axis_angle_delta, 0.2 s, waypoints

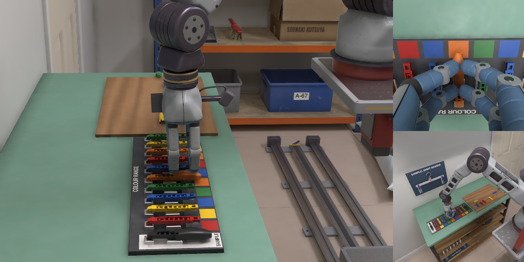R 731 358 47, -4 0 -100, -1 100 0, 0, tips 18 -6 147, 18 10 146, -18 7 147, -18 -8 147. Base. Camera 798 1325 511, -8 -92 -38, -100 8 2

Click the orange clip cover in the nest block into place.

position: 0.0 0.0 -0.4; gripper: 0.0; thumb: 0.0 0.2 0.0; index: 0.0 -0.4 0.0; middle: 0.0 -0.3 0.0; ring: 0.0 0.4 0.0
base: 0.0 0.0 0.0
